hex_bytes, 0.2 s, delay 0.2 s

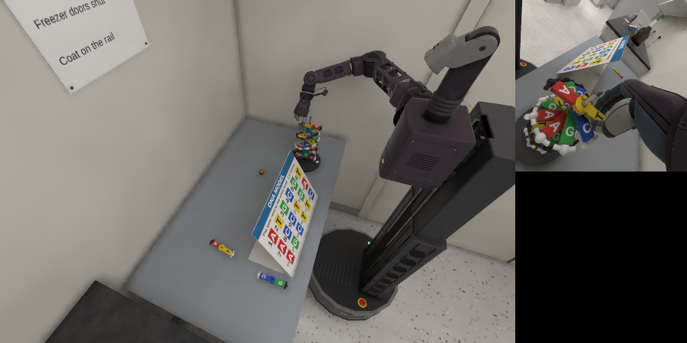R 188 740 937, 0 100 0, -42 0 -91, 14, tips 12 26 104, 19 52 105, 5 52 105, -8 36 47, -18 35 43. Base. Camera 1752, -3 76 65, 100 5 0

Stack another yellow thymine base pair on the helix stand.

800800800800800800BEA8017B68027FA847805802846802800800800800800800800800800
